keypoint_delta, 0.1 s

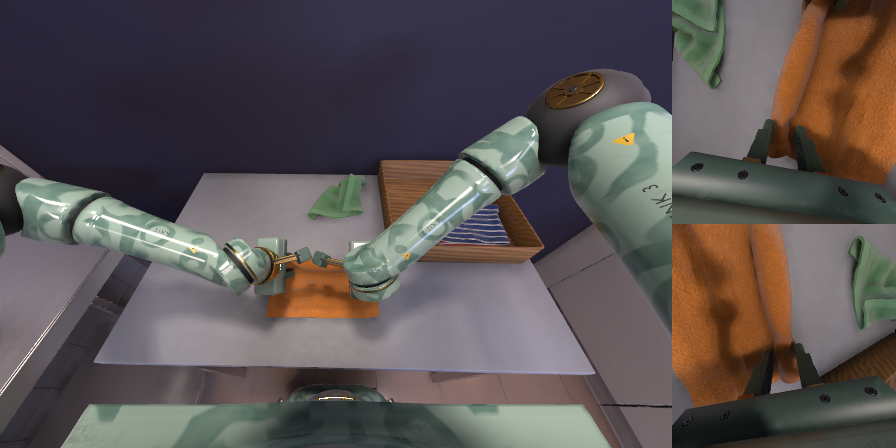R 49 501 253, -3 88 47, 0 -47 88, 30. L -114 501 261, 20 87 46, 0 47 -88, 30. Base. Head 0 52. Camera 1336, 0 79 62, 100 0 0

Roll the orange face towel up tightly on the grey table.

R500497491500504490500502500 L500497491500504490500502499 B500500500 E501500
